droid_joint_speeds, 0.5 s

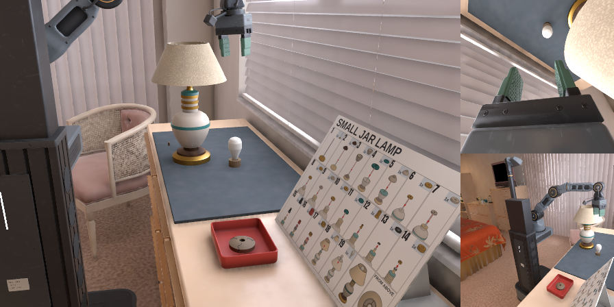R joints 84 40 53 -2 84 -45, 117 -576 382, -2 -7 -100, 63 78 -7, 57. Torso joints 512. Base. Camera -1107 -350 498, 93 -16 -33, -17 -99 0

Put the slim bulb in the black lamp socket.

[0.31, 0.34, 0.28, 0.86, -0.33, -1.59, 0.40, 0.000, 0.000, 0.000, 0.000]
